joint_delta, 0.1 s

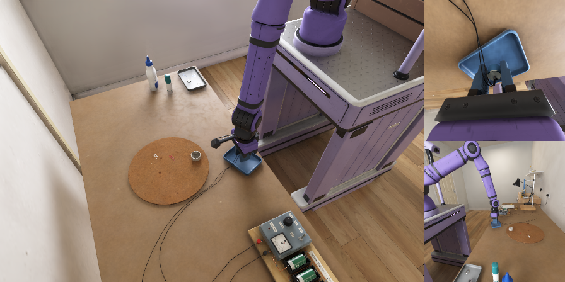R joints -28 57 1 109 -3 13 32, 714 196 36, 0 0 -100, 0 -100 0, 24. Camera 1041 681 810, -25 -59 -77, -91 42 -2

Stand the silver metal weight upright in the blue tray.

R498513499497501489501494
